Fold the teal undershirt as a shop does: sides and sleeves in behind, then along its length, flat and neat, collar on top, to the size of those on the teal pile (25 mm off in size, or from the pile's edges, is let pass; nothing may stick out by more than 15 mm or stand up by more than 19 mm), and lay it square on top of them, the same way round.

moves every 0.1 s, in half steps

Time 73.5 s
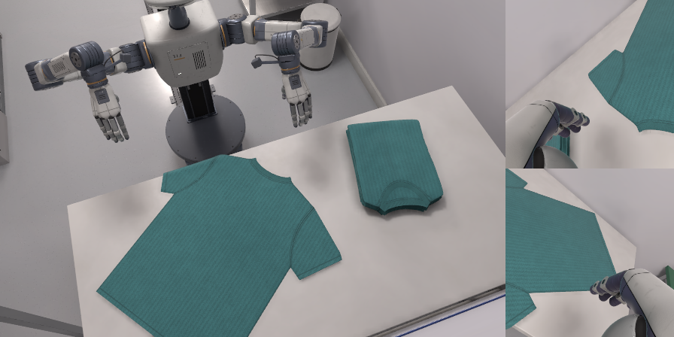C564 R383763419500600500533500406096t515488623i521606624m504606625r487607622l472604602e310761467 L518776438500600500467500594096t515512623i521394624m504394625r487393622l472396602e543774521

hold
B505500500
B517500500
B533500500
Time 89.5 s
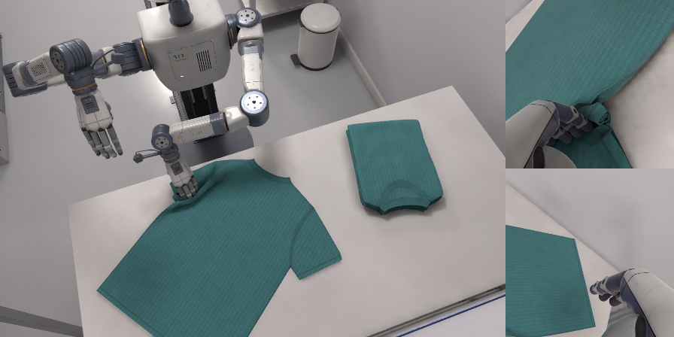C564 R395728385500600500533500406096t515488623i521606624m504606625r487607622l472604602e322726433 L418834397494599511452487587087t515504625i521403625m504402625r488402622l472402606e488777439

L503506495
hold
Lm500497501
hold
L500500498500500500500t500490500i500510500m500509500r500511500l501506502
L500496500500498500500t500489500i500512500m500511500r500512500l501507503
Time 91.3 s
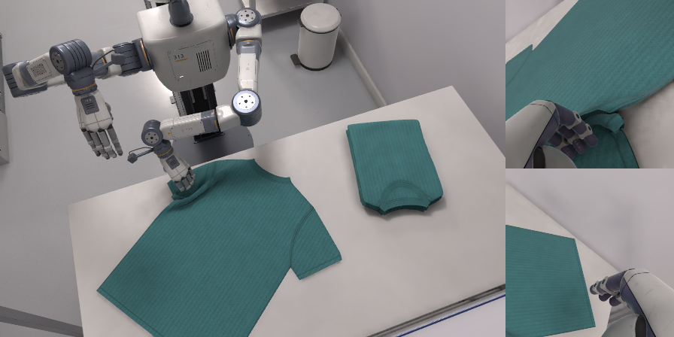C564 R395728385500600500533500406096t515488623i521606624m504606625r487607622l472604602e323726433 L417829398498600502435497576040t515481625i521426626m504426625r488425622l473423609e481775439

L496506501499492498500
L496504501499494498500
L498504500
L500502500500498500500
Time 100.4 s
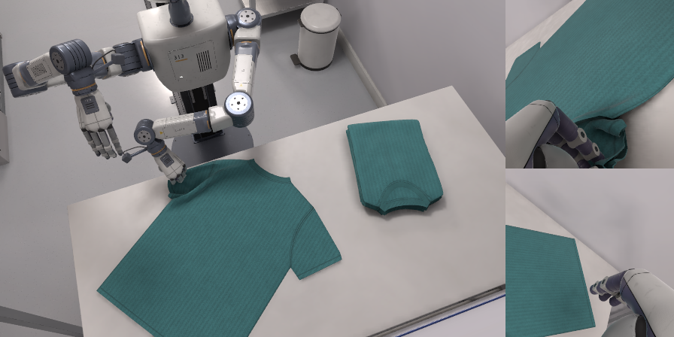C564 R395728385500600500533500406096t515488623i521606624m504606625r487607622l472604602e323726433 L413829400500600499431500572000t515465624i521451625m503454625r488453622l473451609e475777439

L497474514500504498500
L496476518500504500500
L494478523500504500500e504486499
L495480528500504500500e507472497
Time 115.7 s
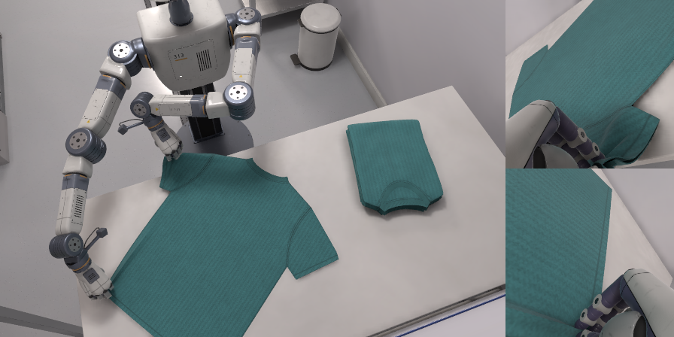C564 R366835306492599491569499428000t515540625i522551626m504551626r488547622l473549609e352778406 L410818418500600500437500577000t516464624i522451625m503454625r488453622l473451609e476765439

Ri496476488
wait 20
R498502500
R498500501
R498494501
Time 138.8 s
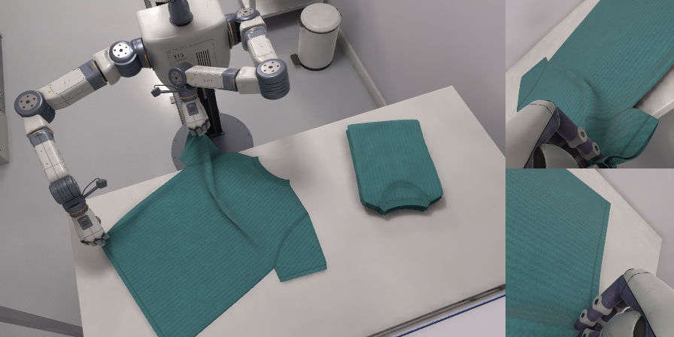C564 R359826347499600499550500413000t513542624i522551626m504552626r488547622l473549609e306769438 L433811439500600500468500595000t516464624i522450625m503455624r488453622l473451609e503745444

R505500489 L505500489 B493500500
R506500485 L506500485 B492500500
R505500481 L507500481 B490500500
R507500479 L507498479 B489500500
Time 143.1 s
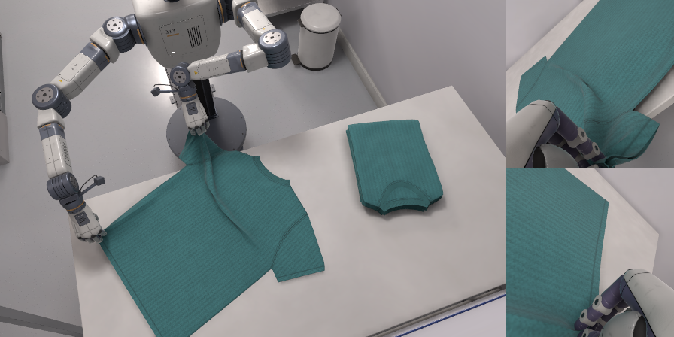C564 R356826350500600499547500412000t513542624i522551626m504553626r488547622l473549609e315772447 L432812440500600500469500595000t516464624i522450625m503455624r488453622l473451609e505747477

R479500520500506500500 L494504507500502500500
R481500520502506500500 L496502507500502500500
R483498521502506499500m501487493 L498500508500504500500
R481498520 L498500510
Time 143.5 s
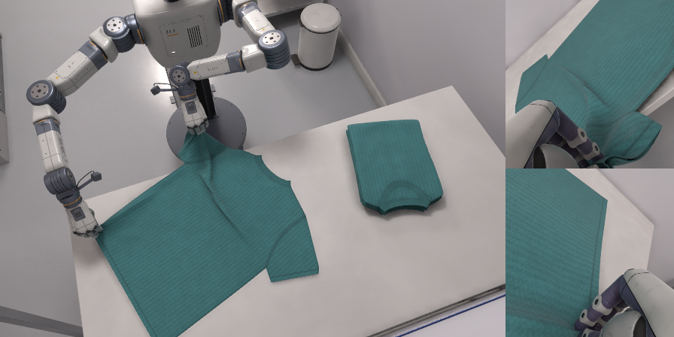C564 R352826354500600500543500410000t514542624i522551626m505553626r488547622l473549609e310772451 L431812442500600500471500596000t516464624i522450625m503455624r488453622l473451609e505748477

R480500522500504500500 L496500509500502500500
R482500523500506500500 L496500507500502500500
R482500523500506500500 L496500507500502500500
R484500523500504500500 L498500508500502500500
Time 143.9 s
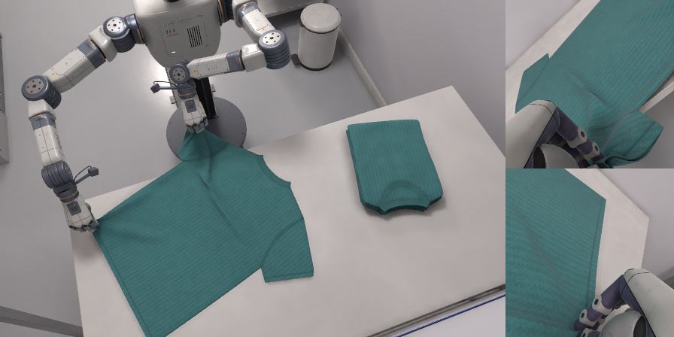C564 R348826359500600500540500408000t514542624i523551626m508554626r488547622l473549609e305771456 L430812444500600500472500596000t516464624i522450625m503455624r488453622l473451609e505748477

R486500523500504500500 L498500510500504500500
R486500523500504500500 L498500510
R486500523500504500500 L500498510500502500500
R488500526500504500500 L500498510500502500500
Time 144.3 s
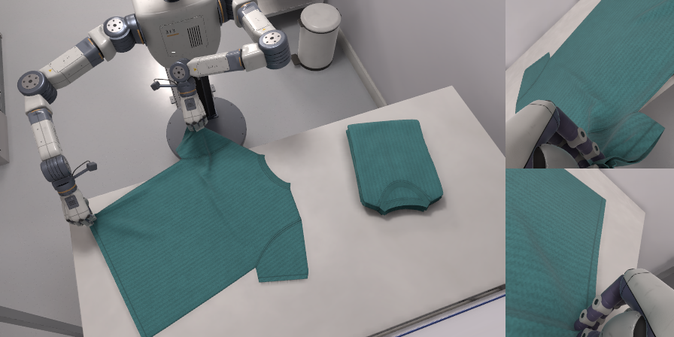C564 R345826364500600500537500407000t514542624i523551626m508554626r488547622l473549609e301770461 L430812446500600500474500597000t516463624i522450625m503455624r488453622l473451609e505748477

R488500526500506500500 L502500511500502500500
R488500526 L502500511500502500500
R489500522502504500500 L504500511500502500500
R491498519502504500500 L502500509500502500500
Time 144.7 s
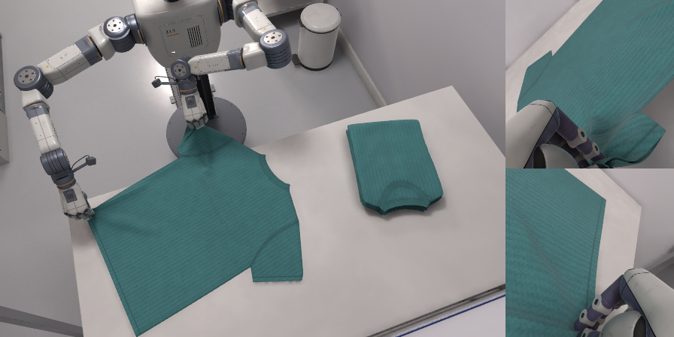C564 R342826369500600500533500406000t514542624i523551626m508554627r488547622l473549609e297770465 L430812448500600500476500597000t516463624i522450625m503455624r488453622l473451609e506748477

R494500515 L503500507
R497500512500502500500 L501500504502502500500
hold
R500500502
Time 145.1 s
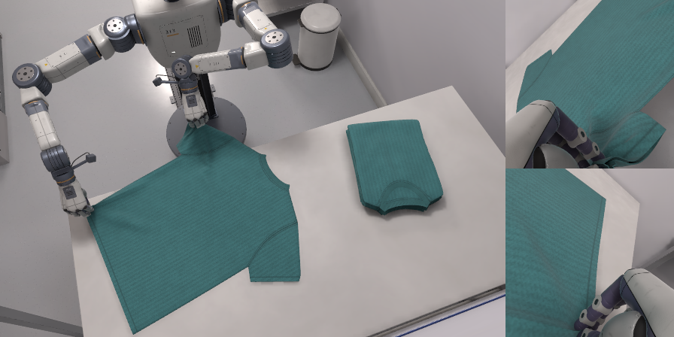C564 R341826372500600500532500405000t514542624i523551626m508554627r488547622l473549609e295769467 L431812449500600500477500597000t516463624i522450625m503455624r488453622l473451609e507748478

L500500500
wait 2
R497500503 L500500502
R496500509500502500500 L501500504
R492500515 L501500504498502500500
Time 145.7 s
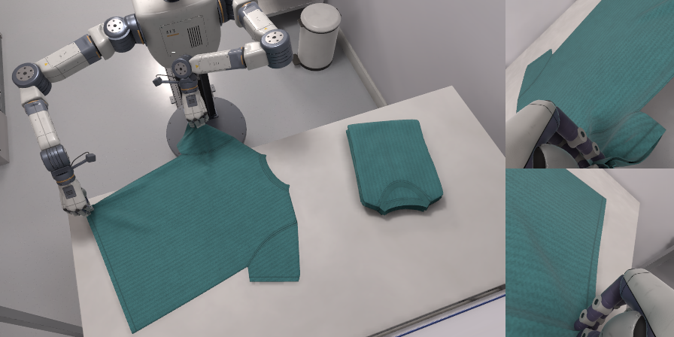C564 R341826372500600500532500405000t514542624i523551626m508554627r488547622l473549609e295769468 L431812449500600500477500597000t516463624i522450625m503455624r488453622l473451609e507748478

R491500519500504500500 L501500506
R489500522500504500500 L502500509500502500500
R488500526500504498500 L502500509
R487500528500506498500 L503500507500504500500
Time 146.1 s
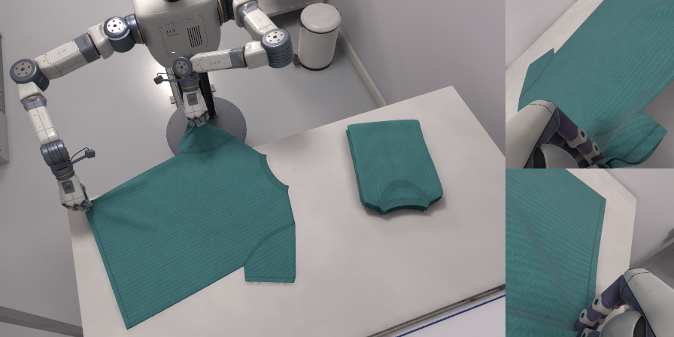C564 R338826377500600500529500404000t514542624i523551626m508554627r488547622l473549609e292768473 L431812451500600500478500598000t516463624i522450625m503455624r488453622l473451609e508748478

R489500528500506500500 L502500509
R489500528500504500500 L504500509500502500500
R489500528500504500500 L504500509500502500500
R489500528500504500500 L502500509500504500500
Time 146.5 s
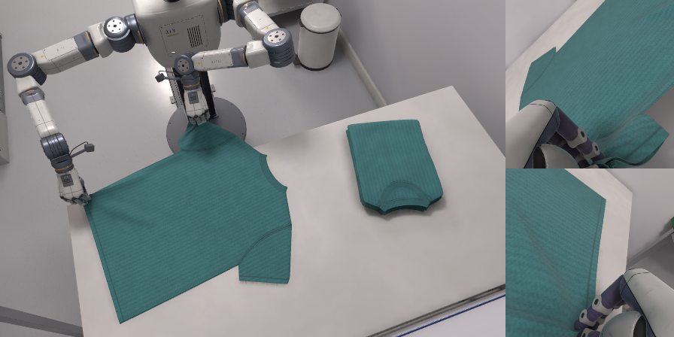C564 R336826383500600500526500403000t514542624i523551626m508554627r488547622l473549609e289767478 L432812453500600500480500598000t516463624i522450625m503455624r488453622l473451609e509748479

R489500528500504500500 L502500509e503494503
R489500528500506500500 L502500509500504498500e501490502
R489500528500506500500 L502500509
R492500527500504500500 L502500509500502500500
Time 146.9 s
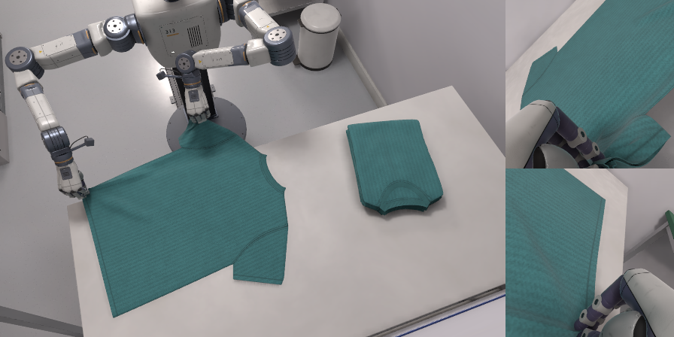C564 R334826389500600500521499402000t514542624i523551626m508554627r488547622l473549609e286765484 L432812455501600500483500599000t516463624i522450625m503455624r488453622l473451609e509746479

R493500523 L502500509500502500500
R494500515502502500500 L503500507500502500500
R497500512502502500500
R497500505500502500500
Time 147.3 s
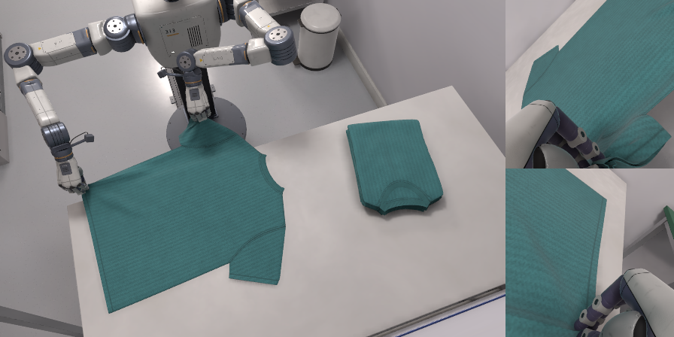C564 R333826393500600500520500402000t514542624i523551626m508554627r488547622l473549609e285765487 L433812456500600500484501599000t516463624i522450626m503455624r488453622l473451609e510746480

hold
R500500500
hold
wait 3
R501496496504500501500 L502496499502500500500
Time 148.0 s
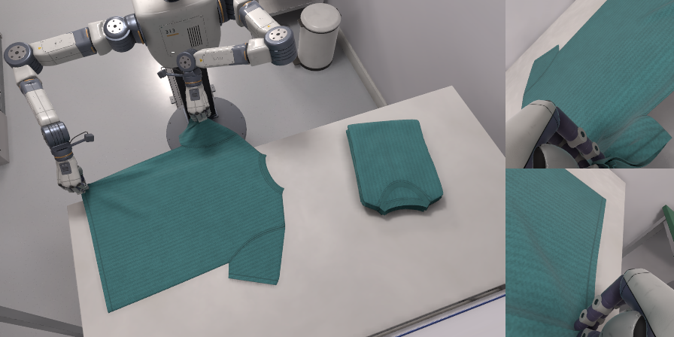C564 R332826393500600500519500402000t514542624i523551626m508554627r488547622l473549609e285764487 L433812456500600500484500599000t516463624i522450626m503455624r488453622l473451609e510746480

R502492490508498502500 L504490493503498503500
R504490484511498505500 L507484487505496503500
R507488481517498508500 L508480483509496504500
R507488477520496509500 L509476480511496505500
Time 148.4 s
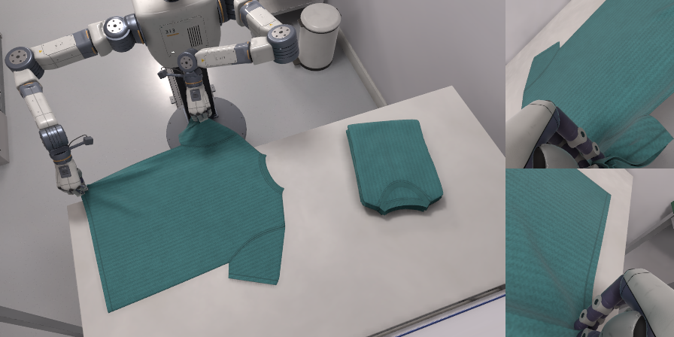C564 R333824391497600508520509402000t514542624i523551626m508554627r488547622l473549609e287766482 L434809454498600504482496598000t516463624i522450626m503455624r488453622l473451609e512746481

R508488473522496509500 L512476476511496505500
R509490471522496509500 L512478476511494505500
R511490472522496509500e535500438 L511480478513494505500
R511492472524496510500 L512482476514496503500
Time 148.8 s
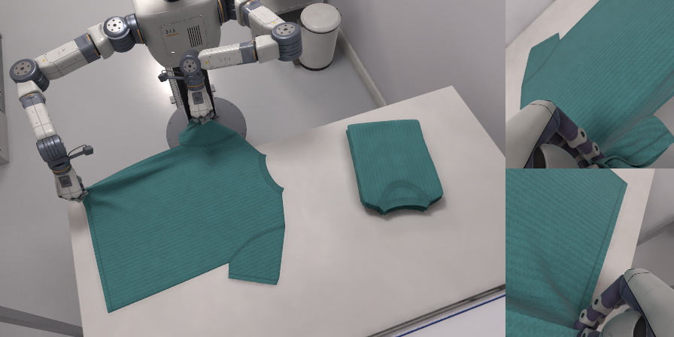C564 R334822386491597522522524405000t514542624i523551626m508554627r488547622l473549609e294767469 L436805450495599511479488597000t516463624i522450625m503455624r488453622l473451609e515745483

R511492472524498510500 L512484476514496503500
R510496476521498507500 L511486480511496505500
R509498478517498506500 L508490483509496504500
R506498483513498505500 L507492487507498504500
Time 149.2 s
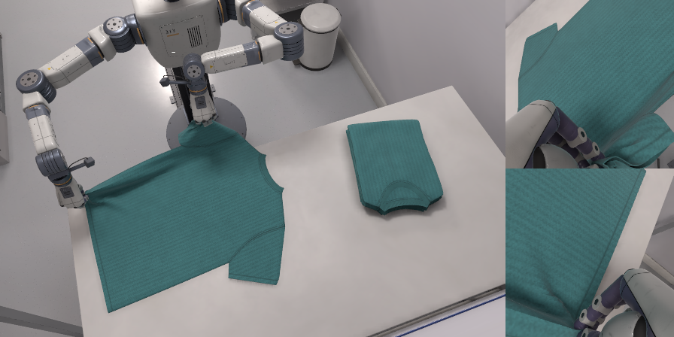C564 R336820381485591538522541411000t514542624i523551626m508554627r488547622l473549609e304767457 L438802446491597521476478595000t516463624i522450626m503455624r488453622l473451609e517746484

R505500489509498504500 L504496491506498501500
hold
R500500498501500502500
hold
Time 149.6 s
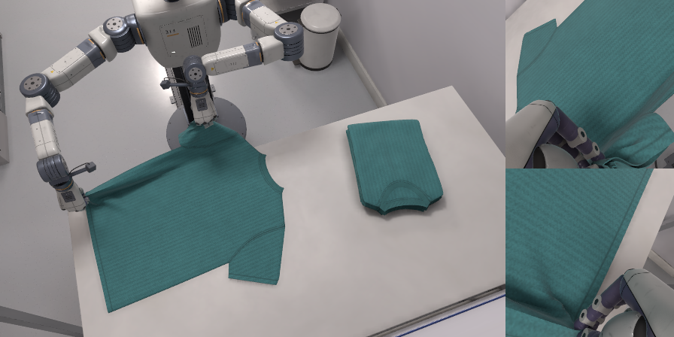C564 R337820379482588543521547414000t514542624i523552626m508554627r488547622l473549609e307767454 L439801444490597524475474594000t516463624i522450626m503455624r488453622l473451609e517746484

R500500500500500500500
R500500500
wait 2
R498500501 B501500500
R497500503 B502500500
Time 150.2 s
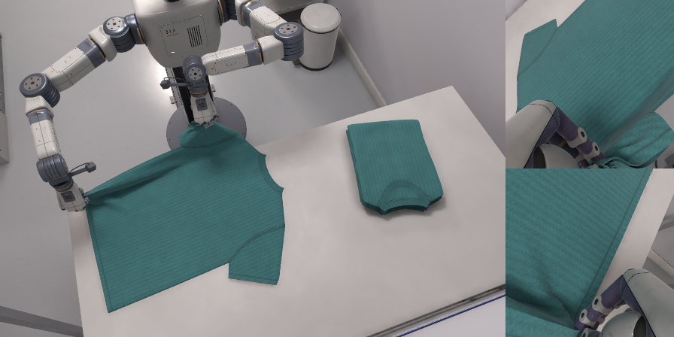C564 R337820379482588543521546414000t514542624i523552626m508554627r488547622l473549609e307767454 L439801444490597524475475594000t516463624i522450625m503455624r488453622l473451609e517746484

R497500505 B504500500
R498500510 L500500498 B505500500
R495500513 B506500500
R494500515 B508500500
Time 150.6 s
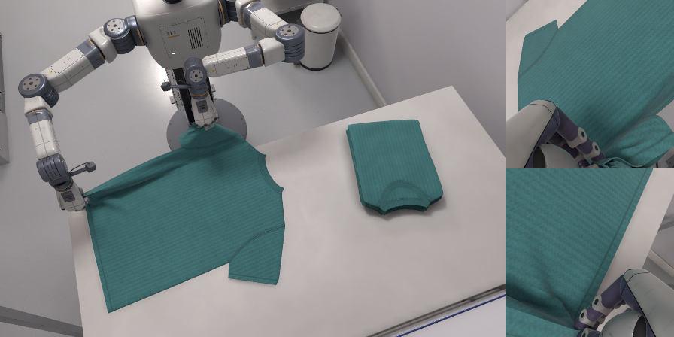C564 R337820380482588543521546414000t514542624i523552626m508554627r488547622l473549609e306767454 L440801442490597524475475594000t516463624i522450625m503455624r488453622l473451609e517746482

R494500517 B509500500
R494502517 B510500500
R493502521 B511500500
R492500525 B513500500
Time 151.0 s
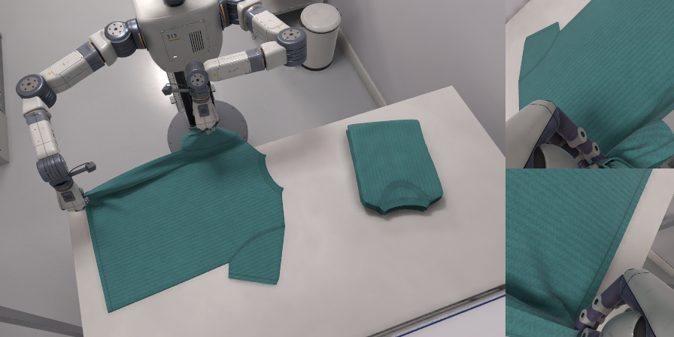C564 R337820380482588543521546414000t514542624i523552626m508554627r488547622l473549609e304767453 L441801437490597524475475594000t516463624i522450625m503455624r488453622l473451609e519746478

R492500525 B514500500
R490500526 B514500500
R492500527 B515500500
R489500530 B516500500
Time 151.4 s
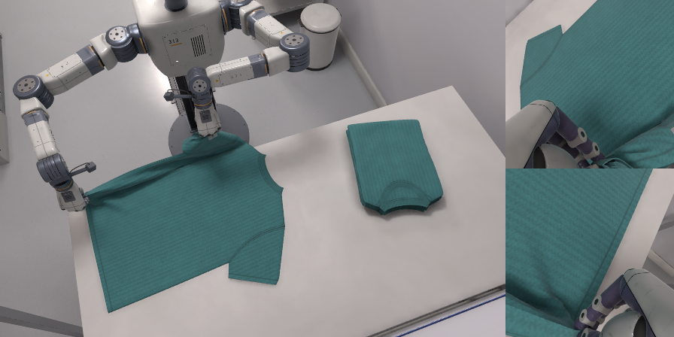C564 R337820379482588543521546414000t514542624i523552626m508554627r488547622l473549609e302767452 L443801431490597524475475594000t516463624i522450625m503455624r488453622l473451609e521746472

R489500530 B516500500
R489500530 B516500500
R491500531 B517500500
R490500533 B517500500
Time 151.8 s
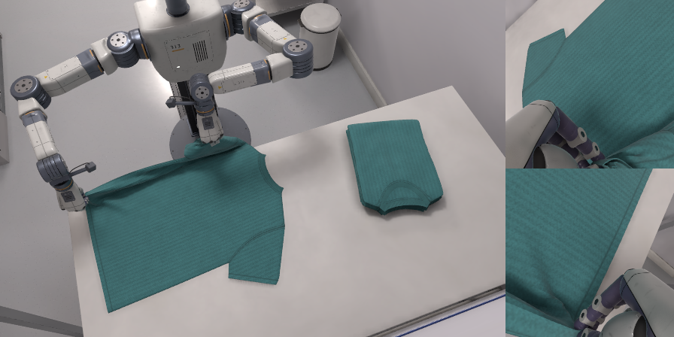C564 R337820379482588543521546414000t514542624i523552626m508554627r488547622l473549609e300766451 L446801425490597524475475594000t516463624i522450625m503455624r488453622l473451609e523746465

R491500531 B517500500
R488500532 B516500500
R489500530 B516500500
R489500530 B516500500
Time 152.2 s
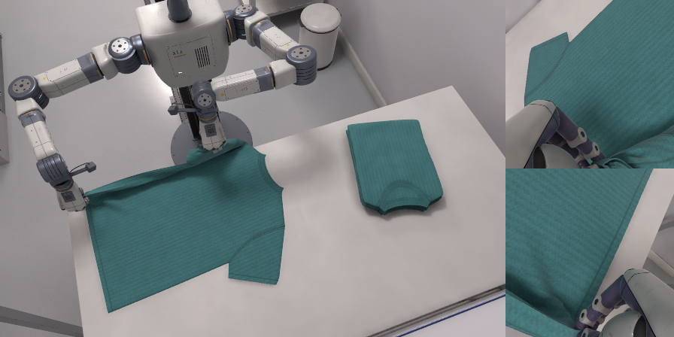C564 R337820379482588543521546414000t514542624i523552626m508554627r488547622l473549609e299766451 L448801418490597524475475594000t516463624i522450625m503455624r488453622l473451609e526746458

R489500528 B516500500
R492500527 B515500500
R492500527 B514500500
R490500526 B513500500
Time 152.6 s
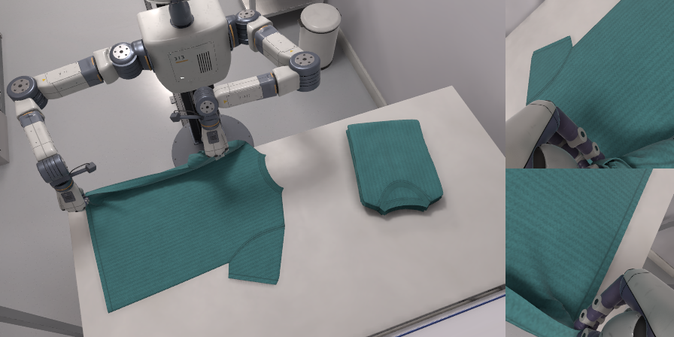C564 R337820379482588543521546414000t514542624i523552626m508554627r488547622l473549609e298765450 L450801412490597524475474594000t516463624i522450625m503455624r488453622l473451609e528746452

R493500523 B512500500
R493500521 B511500500
R493500519 B510500500
R494500517 B508500500
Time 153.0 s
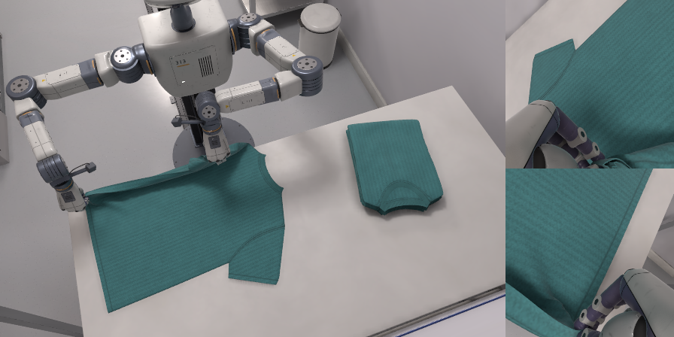C564 R337820379482588543521546414000t514542624i523552626m508554627r488547622l473549609e298764450 L452801407490597524475475594000t516463624i522450625m503455624r488453622l473451609e529746447

R495500513 B507500500
R495498511 B506500500
R498498508 B505500500
R499500506
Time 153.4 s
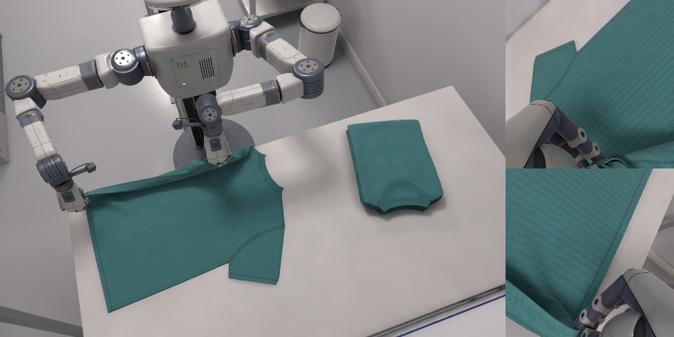C564 R337820379482588543521546414000t514542624i523552626m508554627r488547622l473549609e298764450 L452801405490597524475475594000t516463624i522450625m503455624r488453622l473451609e530746445

B501500500
L500498502
hold
hold
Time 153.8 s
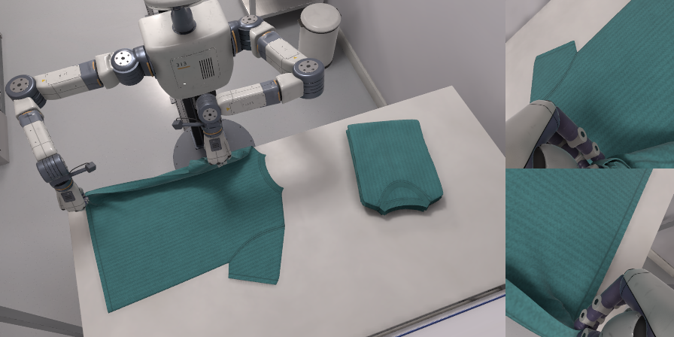C564 R337820379482588543521546414000t514542624i523552626m508554627r488547622l473549609e298764450 L452801405490597524475475594000t516463624i522450625m503455624r488453622l473451609e530746445

hold
hold
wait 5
R500500498504500501500 L503502497504500501500
R501500494505500503500 L506504493507500504500
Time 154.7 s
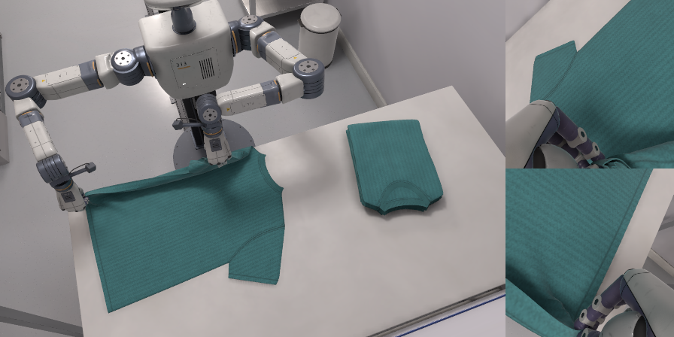C564 R337820379482588544521547414000t514542624i523552626m508554627r488547622l473549609e298764449 L453801405490596525475474593000t516463624i522450625m503455624r488453622l473451609e530746445

R504502491509500504500 L510508486511500505500
R505504487513500505500 L512512482515500508500
R506504485517500506500 L513516478519500509500
R506504483519500509500 L516520477522500509500
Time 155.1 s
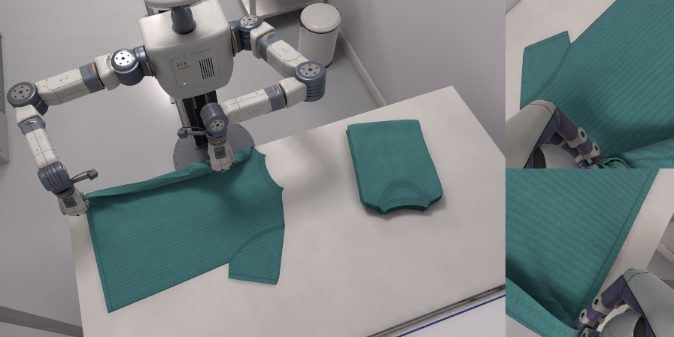C564 R338820377478583552519556419000t514542624i523552626m508554627r488547622l473549609e301765442 L455803402485593535477463590000t516463624i522450625m503455624r488453622l473451609e532750445

R508506483519500509500 L516522477522500509500
R509506481519500509500 L516522477522500509500
R506506483519498509500 L514522477522500509500
R506508483519498509500 L512526476522500509500
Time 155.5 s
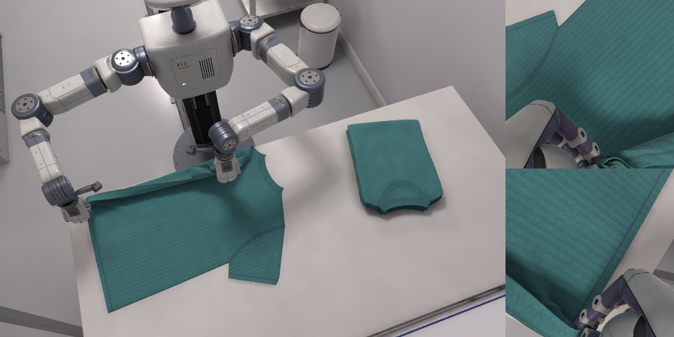C564 R339821374473573563516567428000t514542624i523552626m508555627r488547622l473549609e307767432 L458807397478584550480446582000t516463624i522450625m503455624r488453622l473451609e531756443

R506508483519500509500 L512528476522500509500
R506508483519500509500 L514528477522500509500
R506510483519500509500 L514530477522500509500
R506512483517500508500 L511532478522500509500
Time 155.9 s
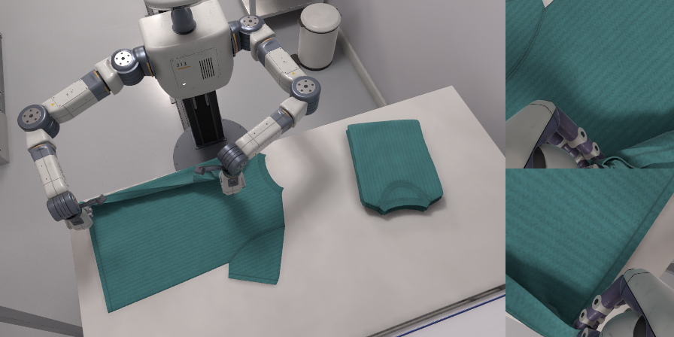C564 R341823370469562572511578438000t514543624i523552626m508555627r488547622l473549609e314769422 L461813393472572564485431571000t516463624i522450625m503455624r488453622l473451609e528763441

R504514482517500508500 L511534480522500509500
R504514482517498508500 L511538478522500509500
R506516485519498509500 L509538478523500507500
R506518485519500509500 L509538480521500507500
